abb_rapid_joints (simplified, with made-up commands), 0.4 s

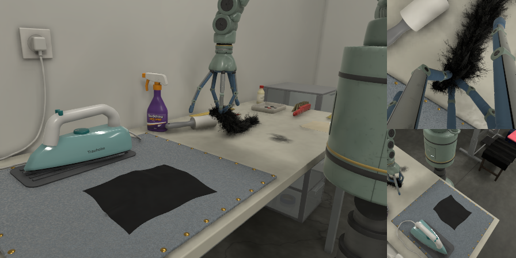R joints -27 18 24 20 -39 15 -149, 517 27 102, 0 0 -100, -96 27 -1, 4, tips 0 -8 193, 115 -37 184, 5 7 192, -5 7 192, -103 -33 189. Torso joints 253. Camera -73 854 324, 63 -73 -28, -75 -66 3
MoveAbsJ [-27.1,17.8,23.9,19.6,-39.1,14.9,-148.7], v10, fine, tool0;
g_MoveTo 4.0;
Set_thumb [0.0,-8.0,193.3];
Set_index [115.0,-37.4,184.3];
Set_middle [4.9,6.8,191.8];
Set_ring [-4.8,6.6,192.4];
Set_little [-102.6,-33.4,189.0];
Set_torso [253.4];

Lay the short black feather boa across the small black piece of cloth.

MoveAbsJ [-27.5,17.7,24.0,19.5,-38.6,15.2,-149.1], v10, fine, tool0;
g_MoveTo 50.5;
Set_thumb [0.0,36.1,166.4];
Set_index [119.0,-38.7,181.5];
Set_middle [-16.9,-23.3,171.9];
Set_ring [17.3,-24.2,172.0];
Set_little [-102.2,-33.5,189.2];
